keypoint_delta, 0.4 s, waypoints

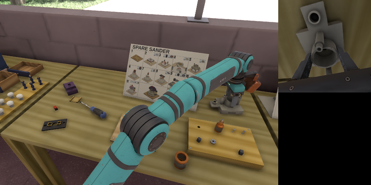R 490 538 654, 17 98 0, 4 0 100, 59. Camera 1434, 1 60 80, 100 -1 0

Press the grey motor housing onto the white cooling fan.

R498490499501500511499500490
